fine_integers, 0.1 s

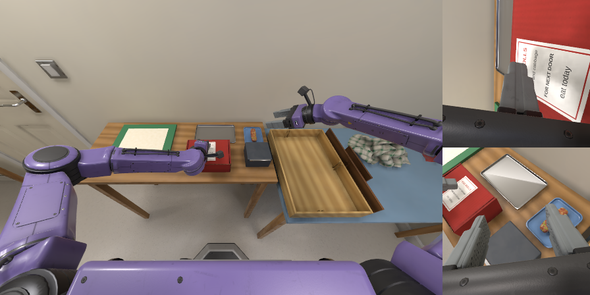R 607 -221 248, 46 68 -57, 82 -57 0, 70. L 574 67 114, 81 -17 -56, -55 11 -83, 0. Base. Head 0 52. Camera 125 0 665, 62 0 -78, 0 -100 0
60677,-22141,24792,-21734,-11437,-11331,7021,57406,6745,11402,-14822,18187,-9722,0,0,0,0,2,9012

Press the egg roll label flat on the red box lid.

60694,-22132,24771,-21728,-11436,-11326,7021,60640,6831,9851,-14939,18310,-9496,0,5,1,-4,4,9009
